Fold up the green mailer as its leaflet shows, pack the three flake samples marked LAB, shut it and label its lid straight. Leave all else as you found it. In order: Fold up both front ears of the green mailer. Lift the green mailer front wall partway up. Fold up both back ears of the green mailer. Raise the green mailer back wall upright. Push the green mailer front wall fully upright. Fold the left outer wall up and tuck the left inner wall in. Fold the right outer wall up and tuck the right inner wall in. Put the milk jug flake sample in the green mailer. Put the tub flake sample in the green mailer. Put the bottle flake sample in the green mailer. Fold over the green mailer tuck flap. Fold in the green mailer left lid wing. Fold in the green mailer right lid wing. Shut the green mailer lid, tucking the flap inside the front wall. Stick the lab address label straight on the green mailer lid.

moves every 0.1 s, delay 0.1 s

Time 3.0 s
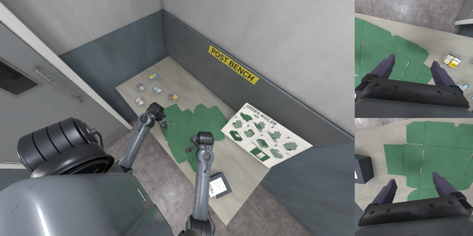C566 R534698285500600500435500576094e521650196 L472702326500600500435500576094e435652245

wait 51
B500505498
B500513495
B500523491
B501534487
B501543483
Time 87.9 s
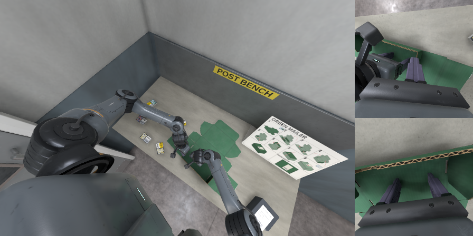C566 R534737268500600500429500571070e559637203 L514718277516593468431534564000e438626327

R501508495500500500480 L499505501
R507500499 L499497501501500501500
R515491503500500500460 L500489503503500502500
R528478507500500500460 L506483512506500503500
R538473507500500500460 L510483523508500503500
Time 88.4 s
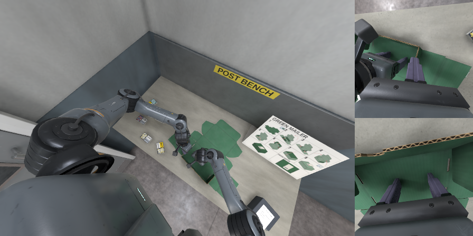C566 R539734269500600500429500571062e560635203 L515715279513595470430530565000e441625328

R545482497500500500460 L510496531508500503500
R547493485500500500460 L508511535508501504500e518493503
R549499478 L508517536507501504500
R550500479e523488481 L510517538507500503500
R549500480 L509517539508500503500
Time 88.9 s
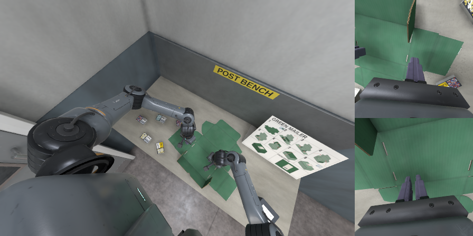C566 R564728264500600500429500571006e572630197 L521717298507599484429516569000e450621330

R549501479 L509517539508501503500
R549501478 L509518537508501503500
R548501479 L508520535507500503500
R545507481 L506523528506500503500
R539514484 L504525518
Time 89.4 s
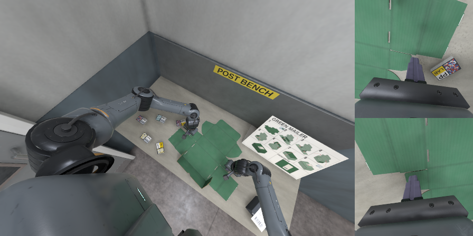C566 R591728252500600500429500571000e581624187 L525727318501600498429502570000e459621328

R523520490 L501523508502500500500
R508522496 L499519503501500500500
R500517499 L499513501
R500510500 L501507500
L501503500
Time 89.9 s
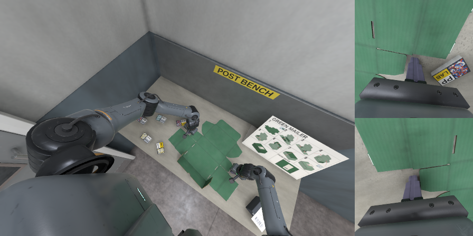C566 R600737248500600500429500571000e580625190 L526737322500600500429499571000e465625323

R499501501
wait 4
L500501501
hold
hold
hold
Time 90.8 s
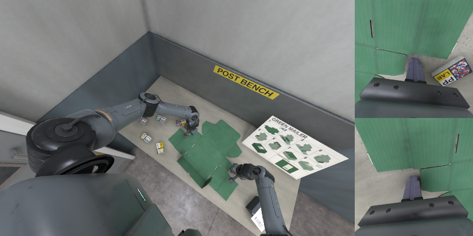C566 R600738248500600500429500571000e579625191 L526738322500600500429500571000e466625322

R497500506500501500500 L507499502500502500500
R494500511500502500500 L514498504
R494499512 L513498502500502500500
R495499507 L506499498
R495497504 L503498495
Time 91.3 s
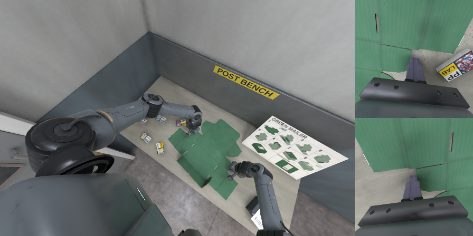C566 R599738251501600500431501572000e578625194 L530737323499600501431499572000e470625320

R495494504501500501500 L504494495e501496503
R496491506 L505491495e500495505
R495489506 L506490494
R494488506e505495498 L506489493
R498488502e506494497 L502488497
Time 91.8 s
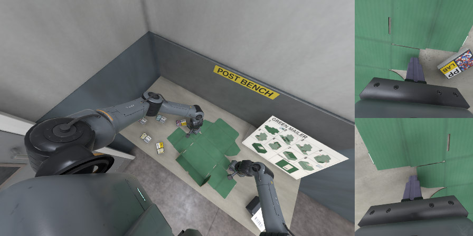C566 R597734253500600500431500572000e579625192 L532733321500600501431499573000e470623322

R496488504e505496498 L504487496
R494488505 L505488495
R494488506 L506488494
R496489506501500501500 L505490494499500499500
R502495498505500505500 L498495502495500495500
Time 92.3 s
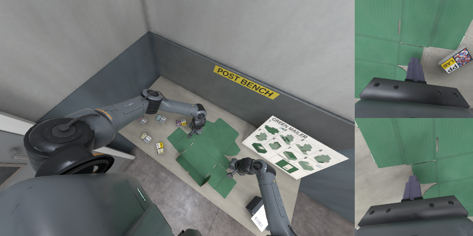C566 R595727255500600501431500572000e582622191 L534726319500600500431500573000e470621324

R509503489509500509500 L489503510491499492500
R512517486511500511500 L486517513488500489500
R511527489512500512500 L489527511488500488500
R503524496512500512500 L496524504488500488500
R496513504512500511500 L504514496489500488500
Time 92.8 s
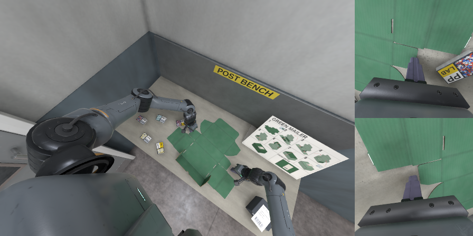C566 R599734251482597519433474570000e582624185 L530734323517597482433525570000e458623327

R493501508508500506500 L508500494493500492500
R493491508 L507491493
R492483509 L510483491
R490480511 L511480489
R486481514 L514481486e503494504
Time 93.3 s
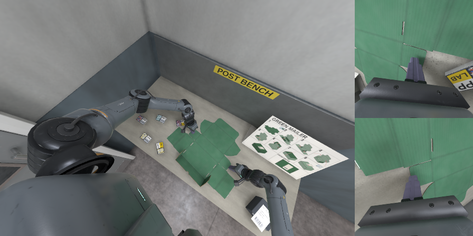C566 R595731255475593527435463567000e581625184 L534730319526593473436537567000e456624327

R484484516 L515484484e508495502
R484488517500500501500 L517489482
R483493517 L517494482
R482499517 L517499482
R483504517 L516502483
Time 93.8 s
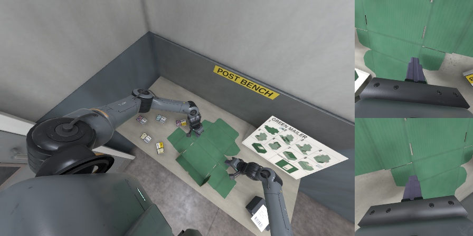C566 R586724264474593527436462567000e581625184 L543724310526593473436537567000e459623326

R484506516 L515506484
R486508515 L514509485
R488513513 L512513487
R490516510 L510515490
R493516507 L507516493
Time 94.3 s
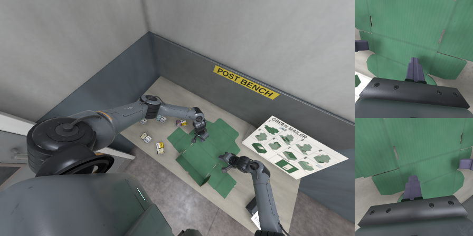C566 R578729272474593527436462567000e577627192 L551729302526593473436537567000e468626320

R495515505 L505515495
R497512503 L503512497
R498509502 L501509499
R500505500 L500505500
L500502500
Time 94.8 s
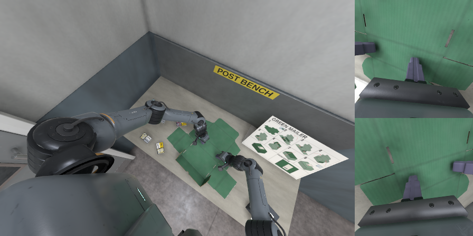C566 R576736274474593527436462567000e572629199 L553736300526593473436537567000e473629314

hold
hold
R502491498499500499500 L497490503501500501500
R506484495498500498500 L493482508502500502500
R516488486495500495500e515492487 L482487520505500505500e489490518
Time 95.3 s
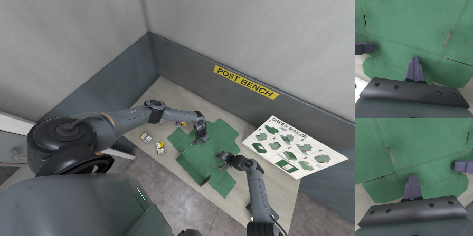C566 R577734274475593527435464567000e573629197 L552733300525593474436536568000e473628315

R525496475491500491500 L471497530509500509500
R530501469489500490500 L464502536511499511500
R531502467488500490500 L463503536511500511500
R531504468489500489500 L465503536511500511500
R529505472490499490500 L469504533510500510500
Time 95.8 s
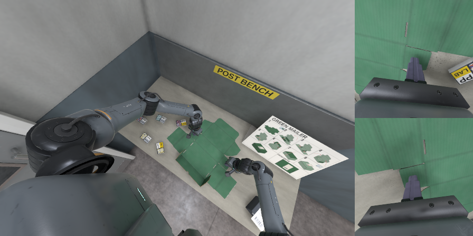C566 R592732259491599509431488572000e579625192 L535732318508599492431512572000e466624323

R520509481493499493500 L478510522506500506500
R509513492497500497500 L488514512503500503500
R502513496 L495513504
R501509498 L500509500e507500497
R500504501500500499500 Le505499499
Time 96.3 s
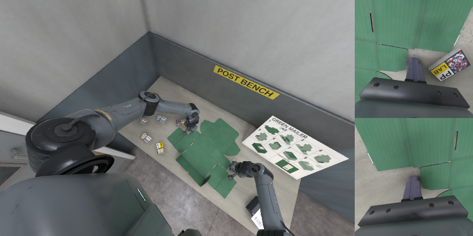C566 R599738251500600500430499572000e578625194 L526737327500600500431500572000e466624323

hold
R500501501500500500500
hold
hold
R498501504 L504499497
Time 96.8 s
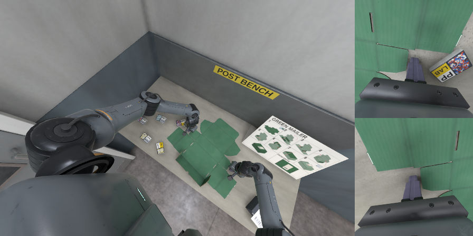C566 R599738251500600500430500572000e578625195 L527738327500600500431500572000e467624323

R495500507 L507499494
R492500509 L508499493
R492500508 L506499495
R494499506 L506498494500500500500
R494497506 L506497493
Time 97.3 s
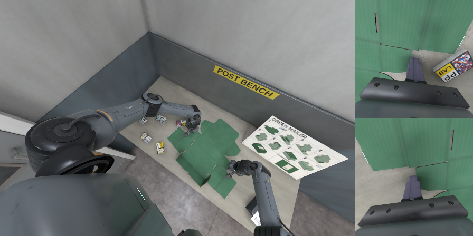C566 R598738253501600499431502572000e577625196 L529738325499600501430498572000e469624321

R494496506 L506496494
R494495507 L506494494
R494492507 L507492493
R493490507 L507490493
R493489508 L508488492
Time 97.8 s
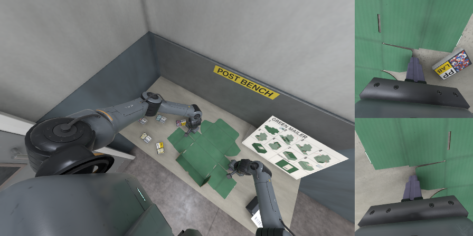C566 R597735253502600498431502572000e578625195 L529735324498600502430497572000e469623322

R492488509 L509488491
R490487511 L510487490
R489488511e504496500 L511488489
R490493510 L510493490
hold
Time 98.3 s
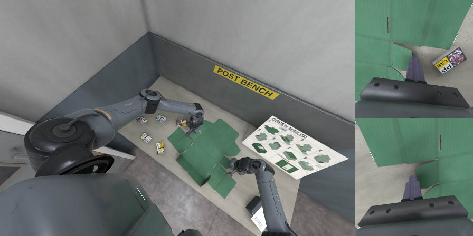C566 R596729255502600498431503572000e580623193 L530729323498600502431497572000e468621324

hold
hold
R490497510 L509497491
R488493512503500503500 L510493490497500497500
R494496505507500507500 L503495497493500493500
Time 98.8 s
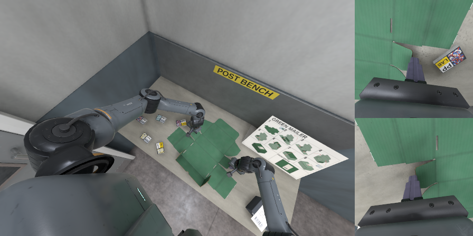C566 R595727256502600498431502572000e581622193 L531727322498600502431497572000e468621325

R503504496511500511500 L494503506489500489500
R509518489513500512500 L488517511488500488500
R510526489513500512500 L489527511488500488500
R505523495513500512500 L496523504487500488500
R497512504512500511500 L504513497488500488500
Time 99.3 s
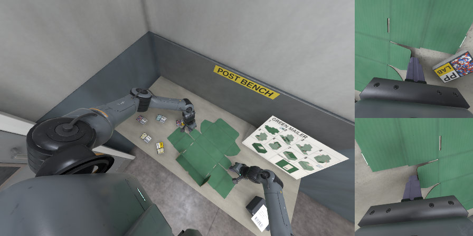C566 R597734253482597518433474570000e581624187 L528734325517597482433525570000e457623327

R494500507507500507500 L508500494493500492500
R493491507 L508491492e497496504
R491483510 L511483490
R487480514 L514479486
R483481517 L517481482
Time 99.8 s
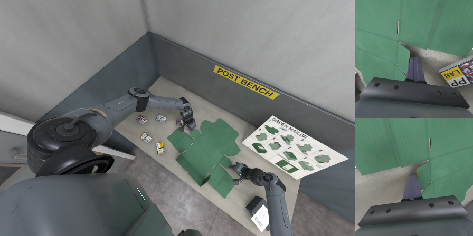C566 R594731257474593527436463567000e581625186 L532730321526593473436537567000e454623328

R482484516 L516484483
R483488517 L517488482
R483493517 L517493482
R482498518 L517499483
R483503517e495501512 L517503483
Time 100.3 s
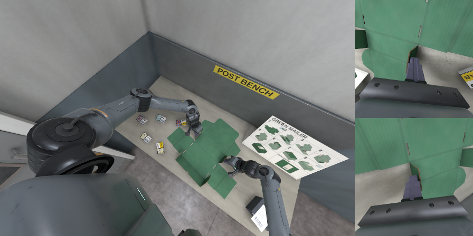C566 R585724266474593527436463567000e581625186 L541724312526593473436537567000e458623327

R484506516e493502515 L516506484
R486508515e491503514 L515508485
R487512513 L512512487
R490516510 L510516489
R493517507 L507517493
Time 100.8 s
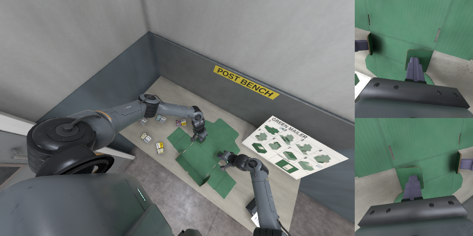C566 R577729275474593527436463567000e576627194 L549729304526593473436537567000e466626321

R496515505 L504515496
R498513503 L502513498
R499510501 L501511499
R499506500 L500506499
hold
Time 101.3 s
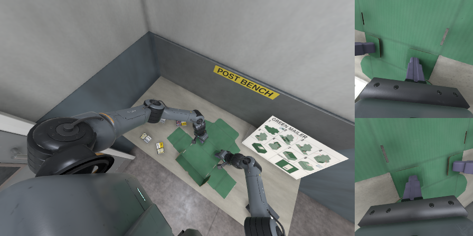C566 R575735277474593527436462567000e571628201 L551735302526593473436537567000e472628315

hold
R497489501495500495500 L499489500501500501500
R495473503491501490500 L499474500502500501500e490490517
R495460506490501489500 L502461499502500501500
R494459505489499489540 L504459498
R482474500493492492540 L505473505501500501500
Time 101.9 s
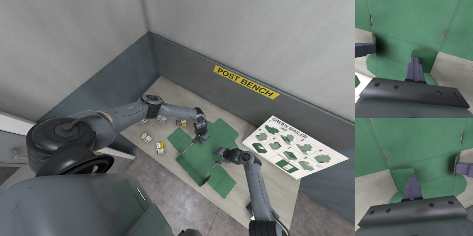C566 R573725278485597517433477571000e574626199 L551725301525594475435535568000e468625321

R469492496497486496540 L502490515
R464502491498484497540e497502502 L501497520
R463502493498483497540 L502497524
R465501494499483498540 L504496526
R464502493499483498540 L503497525
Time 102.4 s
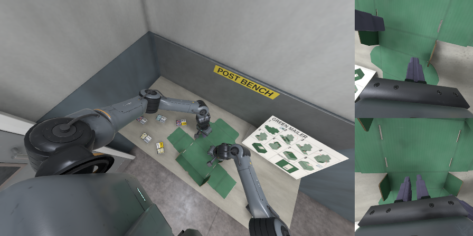C566 R558719276493600507416490554025e574626202 L553717310524594476435534568000e469621324

R466504492498483498531 L502499524
R468506495499483498500 L502504524
R475511496499483497500 L502513518
R481517496499483497500 L501520509
R488523497499483498500 L500524503
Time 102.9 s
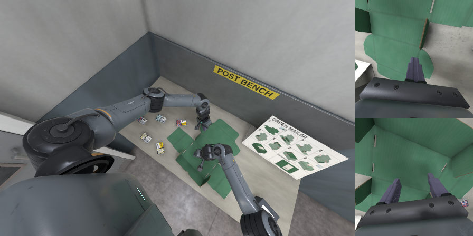C566 R540722273496600503403495523070e568628206 L554719322524594476435534568000e475618323

R492528498499483498500 L500523501
R497527500499486498500 L500519500
R499523500499489498500 L500515501500500500500
R500518499 L501512500
R500514497 L501509500
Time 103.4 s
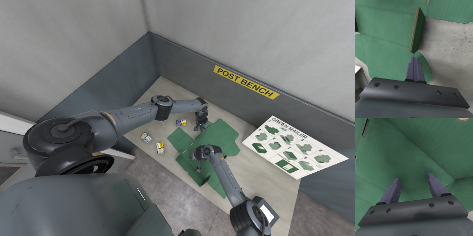C566 R536736272500600500400500495070e561630211 L554730323524594476435534568000e484621315

R500510497 L500506500
R500510496500500500500
hold
hold
L495499494
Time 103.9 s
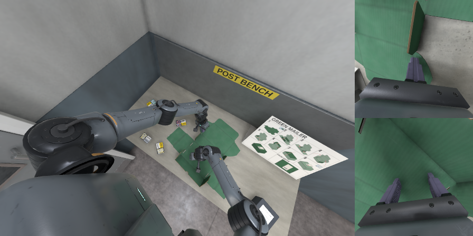C566 R536737272500600500400500494070e560631211 L554733323524594476435534568000e488621310

L492495492
L491490494
L494485494
L493484494
L491484492501501499500
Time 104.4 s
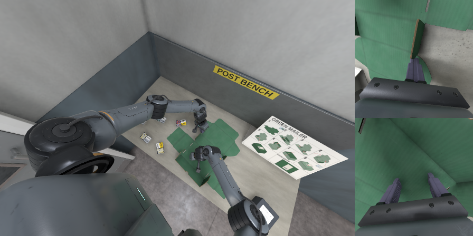C566 R536737272500600500400500494070e560631211 L552729320524594476435534568000e476623319

L488484487502501498500
L484484485503500497500
L480486481504500496500
L475491477505501495500e460500511
L473496474506501494500
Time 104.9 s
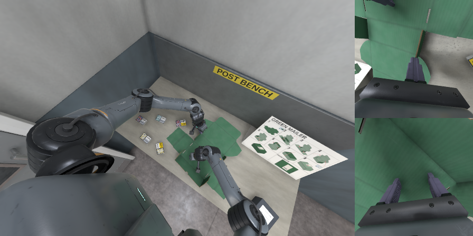C566 R536737272500600500400500494070e560631211 L547718316530594483437533570000e457623327

L471501472507501493500
L470507471508501492500
L472512473509501492500
L475517476509501492500
R500507496500499500497 L479520481508501493500
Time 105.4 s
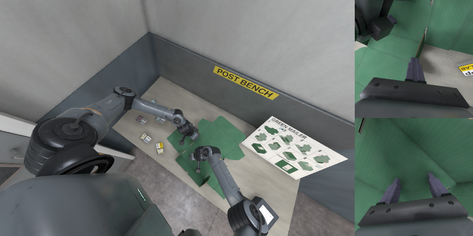C566 R536738272500600500400500494070e560631211 L535714304547588497443533576000e435624329

R501497495501496499500 L485518491505500497500
R501482494501492497494e516492496
R503461496502488496500
R504449495501485496500
R504449488501483496497 L501505501501500500500
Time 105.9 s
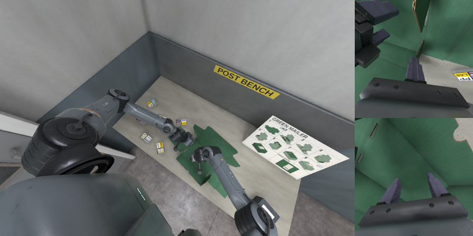C566 R536729270504600502402504482064e567627209 L529717299553585502446531578000e428625327

R505455481502482495500
R510468469502483495500
R513482457502483495500e527487469
R514492449501483495500e527488461
R514497448501484495500e523490455
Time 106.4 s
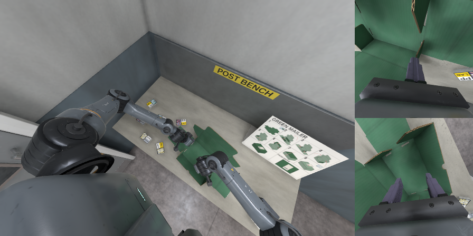C566 R540708256511599509413514452061e581619198 L529717299553585503446531578000e429625327

R513506453502485496500e518491454
R511515461502487497500
R507521476501493498500
R503522490500498499500
R500514499
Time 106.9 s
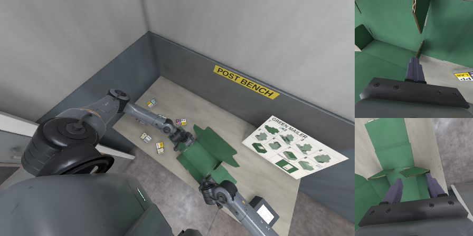C566 R546713234515598515429521433061e590615177 L530717299553585503446531578000e428625327

hold
R500501500
hold
R502500501
R509497507 L500506500
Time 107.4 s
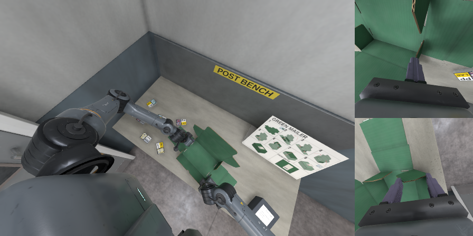C566 R547717233515598515429521433061e589616176 L529717299553585503446531578000e429625327

R516495513499501501500 L499508500
R520496517497501503500 L500508501
R520498518495500505500
R520501518495500506500e502492516
R518504516495500505500
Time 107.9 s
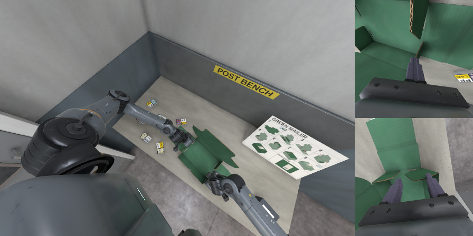C566 R555715241509599509428513432061e590614179 L529719299553585503446531578000e429626327

R515508514495500504500
R514510512496501504500
R511512509497500504500
R508513506497500503500 L500504501
R503513501
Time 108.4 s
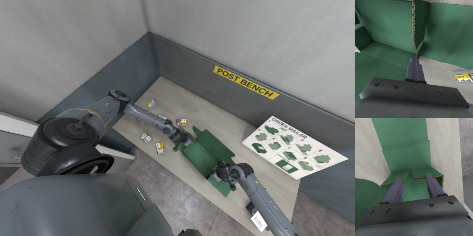C566 R564718248500600501427501432060e590612187 L529719299553585503446531578000e428626327

R499512497500500500494 L499502501
L496492503e498493506
R497511495 L490483506500500502500
L474486515500499508500
L459496522499498515500
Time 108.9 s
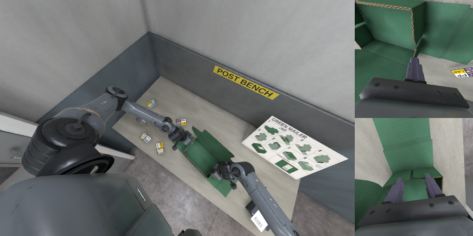C566 R565719249499600501427500432053e589613189 L526714301550586503445529578000e427623329

L452503527498498518500
L450509529498498519500e495484510
L453519531498498519500e503491507
L460528533498497519500e511500502
L467535530498497518500e521508498
